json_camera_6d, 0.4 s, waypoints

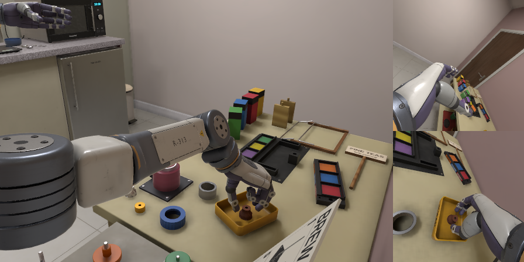R 110 163 688, -1 91 42, 97 -9 23, 33, tips 16 24 124, 24 73 125, 6 72 125, -10 41 60, -22 40 55. L -418 -336 912, 93 30 -20, -33 45 -83, 96, tips 15 12 123, 21 -106 124, 4 -106 125, -13 -107 122, -28 -104 102. Camera 471, 2 -91 -42
{"right": {"position": [0.110, 0.163, 0.688], "rotation": [-0.249, -0.409, 0.878, 0.969, -0.092, 0.231], "gripper": 0.033, "thumb": [0.016, 0.024, 0.124], "index": [0.024, 0.073, 0.125], "middle": [0.006, 0.072, 0.125], "ring": [-0.010, 0.041, 0.060], "little": [-0.022, 0.040, 0.055]}, "left": {"position": [-0.418, -0.336, 0.912], "rotation": [0.164, -0.842, -0.514, -0.327, 0.445, -0.834], "gripper": 0.096, "thumb": [0.015, 0.012, 0.123], "index": [0.021, -0.106, 0.124], "middle": [0.004, -0.106, 0.125], "ring": [-0.013, -0.107, 0.122], "little": [-0.028, -0.104, 0.102]}}

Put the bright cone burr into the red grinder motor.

{"right": {"position": [0.103, 0.081, 0.653], "rotation": [-0.080, -0.421, 0.903, 0.997, -0.022, 0.078], "gripper": 0.032, "thumb": [0.016, 0.024, 0.124], "index": [0.024, 0.070, 0.125], "middle": [0.006, 0.071, 0.125], "ring": [-0.010, 0.041, 0.066], "little": [-0.022, 0.040, 0.059]}, "left": {"position": [-0.418, -0.336, 0.912], "rotation": [0.164, -0.842, -0.514, -0.327, 0.445, -0.834], "gripper": 0.096, "thumb": [0.015, 0.012, 0.123], "index": [0.021, -0.106, 0.124], "middle": [0.004, -0.106, 0.125], "ring": [-0.013, -0.107, 0.122], "little": [-0.028, -0.104, 0.102]}}
